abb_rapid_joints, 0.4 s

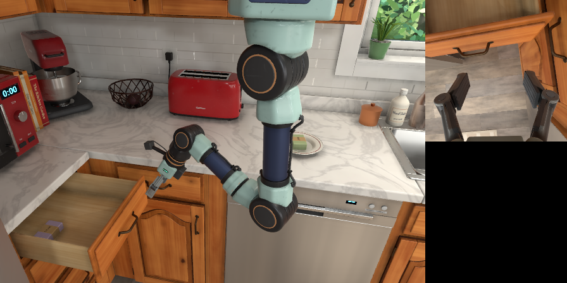R joints 26 -13 129 14 -88 164, 340 -106 169, 51 1 -86, -10 -99 -7, 78. Torso joints 400. Camera -15 637 800, 19 -85 -50, -98 -22 1
MoveAbsJ [26.2,-12.8,129.1,13.6,-88.3,163.8], vmax, fine, tool0;
g_MoveTo 78.2;
Set_torso [399.5];

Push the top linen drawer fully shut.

MoveAbsJ [16.9,-14.1,115.2,15.0,-71.5,164.6], vmax, fine, tool0;
